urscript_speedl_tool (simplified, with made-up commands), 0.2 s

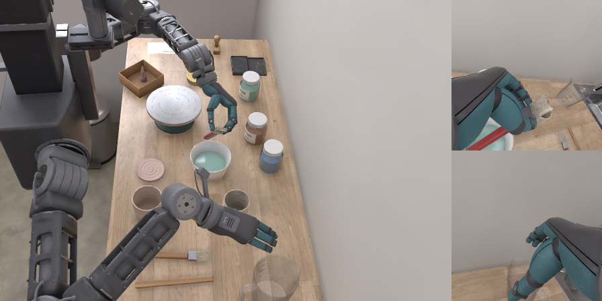R 135 965 559, 41 87 26, 84 -25 -48, 91, tips 15 -6 125, 21 100 126, 4 100 125, -13 100 122. L 54 997 919, -13 56 -82, -97 -24 -1, 23, tips 15 -26 124, 21 -63 125, 4 -64 126, -12 -59 121. Base. Camera 1249, 5 77 64, 100 -7 0

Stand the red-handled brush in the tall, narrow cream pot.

right: speedl(in_tool([0.000, 0.000, 0.000, 0.00, 0.00, 0.00]), a=5)
right: rq_move(14)
right: set_thumb([0.000, 0.000, 0.000])
right: set_index([0.000, 0.000, 0.000])
right: set_middle([0.000, 0.000, 0.000])
right: set_ring([0.000, 0.000, 0.000])
left: speedl(in_tool([0.178, -0.032, 0.156, -0.37, 0.22, 0.50]), a=5)
left: rq_move(235)
left: set_thumb([0.000, 0.000, 0.000])
left: set_index([0.000, 0.000, 0.000])
left: set_middle([0.000, 0.000, 0.000])
left: set_ring([0.000, 0.000, 0.000])
set_base([0.000, 0.000, 0.00])
